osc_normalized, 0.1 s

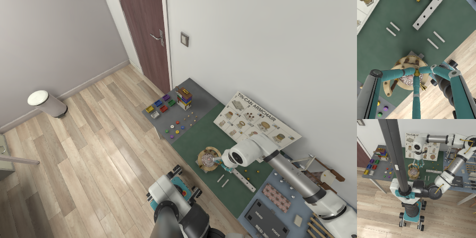R 361 -42 1009, 2 2 -100, -98 -19 -2, 10, tips 0 -10 198, 11 6 199, -10 6 198. Base. Camera 113 40 1773, 30 33 -89, 74 -68 0

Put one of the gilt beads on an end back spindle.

[0.004, -0.002, -0.004, 0.000, 0.000, 0.000, 1.00, 0.000, 0.000, 0.000, 0.000, 0.000, 0.000, 0.000, 0.000, 0.000, 0.000, 0.000, 0.000]
